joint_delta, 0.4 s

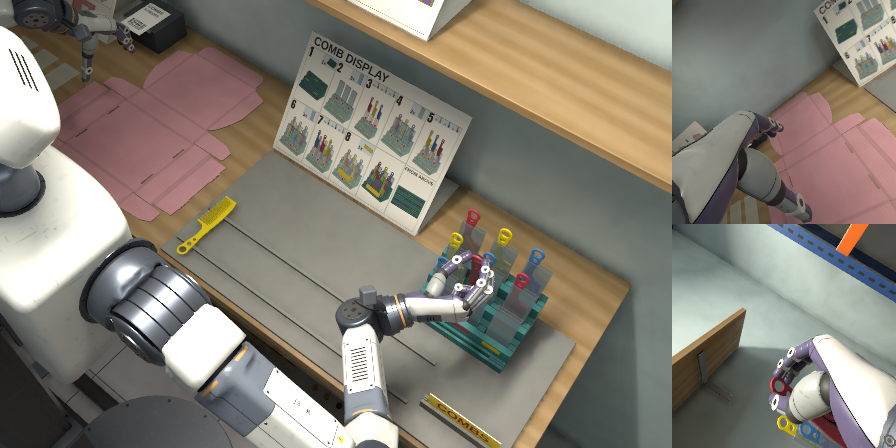R joints 4 65 -40 112 123 84 25, 518 -458 301, 97 -1 24, -4 -99 12, 18, tips 15 29 124, 24 62 125, 6 61 126, -10 43 56, -22 42 51. L joints 84 91 -85 124 67 -59 40, 467 392 294, 0 0 -100, -100 0 0, 96, tips 15 12 123, 21 -106 124, 4 -106 125, -13 -107 122, -28 -104 102. Torso joints 795. Camera -146 -618 1272, 48 33 -81, 61 -79 4

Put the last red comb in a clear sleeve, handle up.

R554497492495620440374485t501516496i499492498m500492497r500500500l500500500 L500500500500500501500500
